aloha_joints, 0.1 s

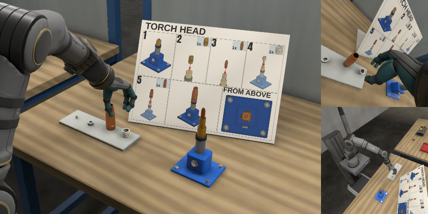R joints 10 21 33 106 -59 36 76, 534 111 103, 0 0 -100, 97 -25 0, 36, tips 13 15 105, 20 64 106, 5 64 105. Torso joints 531. Base. Camera -166 -500 660, 71 49 -51, 57 -82 2
[0.170, 0.372, 0.575, 1.858, -1.026, 0.635, 1.330, 0.45, 0.013, 0.015, 0.105, 0.020, 0.064, 0.106, 0.005, 0.064, 0.105, 0.531, 0.000, 0.000, 0.000]

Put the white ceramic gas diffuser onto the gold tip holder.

[0.131, 0.467, 0.516, 1.817, -1.116, 0.601, 1.391, 0.44, 0.013, 0.015, 0.105, 0.020, 0.064, 0.106, 0.005, 0.064, 0.105, 0.531, 0.000, 0.000, 0.000]
